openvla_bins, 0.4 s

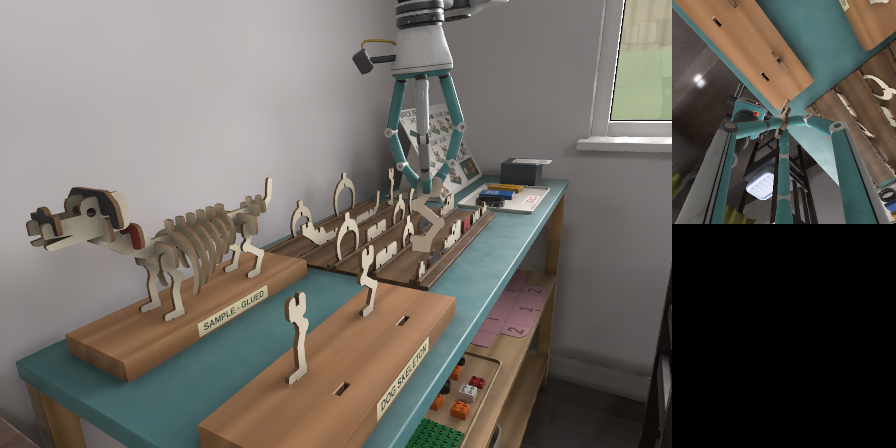R 128 -57 632, 11 94 31, 21 -33 92, 7, tips 0 -8 200, 10 5 199, -9 5 200. Base. Camera 342, -5 -96 -29

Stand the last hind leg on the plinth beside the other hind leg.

120 141 119 126 74 107 14 128 128 128 128 128 128 128 128 128 128 128 128
